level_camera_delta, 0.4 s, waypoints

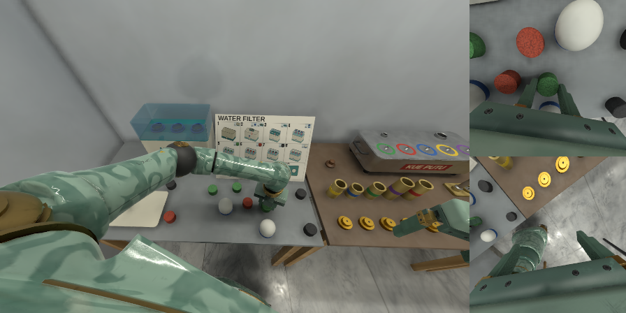R 420 368 86, 0 100 0, 91 0 -41, 110. L 130 604 280, 0 100 0, 93 -1 -38, 41. Base. Head 24 48. Camera 639, 0 74 67, 100 0 0

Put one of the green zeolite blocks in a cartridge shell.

R500499500 L458428511500500500490 B500500500
